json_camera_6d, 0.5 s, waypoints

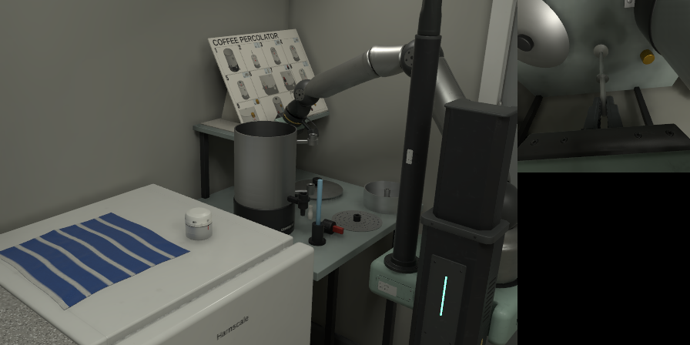R 52 -71 1716, -39 70 60, -66 25 -71, 9. Base. Camera 686, 1 -94 -34
{"arm": {"position": [0.052, -0.071, 1.716], "rotation": [0.644, 0.672, -0.365, -0.660, 0.247, -0.710], "gripper": 0.009}, "base": [0.000, 0.000, 0.000]}

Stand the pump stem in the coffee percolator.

{"arm": {"position": [0.060, -0.085, 1.703], "rotation": [0.644, 0.672, -0.366, -0.660, 0.246, -0.710], "gripper": 0.000}, "base": [0.000, 0.000, 0.000]}
